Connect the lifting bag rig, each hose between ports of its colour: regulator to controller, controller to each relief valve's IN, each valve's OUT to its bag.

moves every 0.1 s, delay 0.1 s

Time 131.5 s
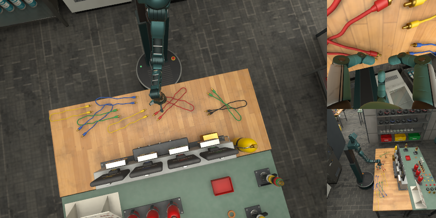C582 R483853319467593516412464529035t500474636i522513636m477513636e490807379

hold
B500500503
B500500512
B500500527
R501500500 B500500541
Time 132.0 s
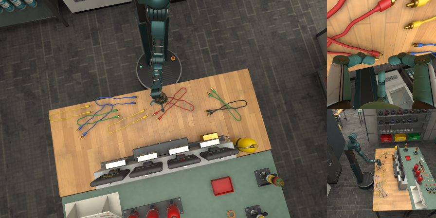C582 R486853319467593516411464528035t500474636i522513636m477513636e490807379

B500500553
B500500563
R501500501 B500500570
B500500572
B500500572
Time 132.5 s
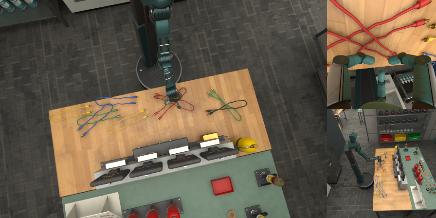C582 R512853322464593508407464507035t500474636i522513636m477513636e502807381

B500500569
B500500562
B500500553
B500500541
B500500528
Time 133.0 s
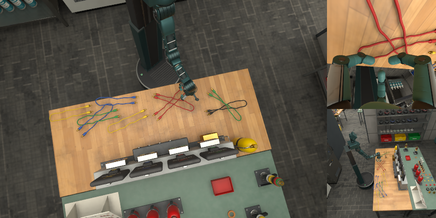C582 R539853331463593499408464485035t500474636i522513636m477513636e515807387

R499500499 B500500513
B505500504
R499500499 B516500502
B529500504
B542500506
